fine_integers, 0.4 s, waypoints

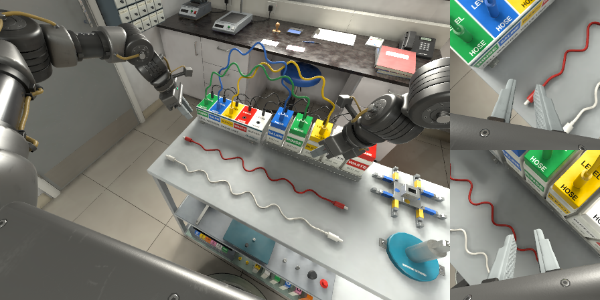R 544 -119 168, 28 30 -91, 73 -68 0, 26. L 624 337 119, 17 -38 -91, -92 -38 -1, 26. Base. Camera 122 25 611, 60 20 -78, 32 -95 0
54415,-11858,16836,-26736,-11643,-5827,2613,62444,33660,11923,23787,-15886,5278,2614,0,0,0

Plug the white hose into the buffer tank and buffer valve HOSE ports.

48019,-15367,15084,-26517,-16492,-546,2613,56674,33632,11456,23084,-20927,403,2614,7,0,-3
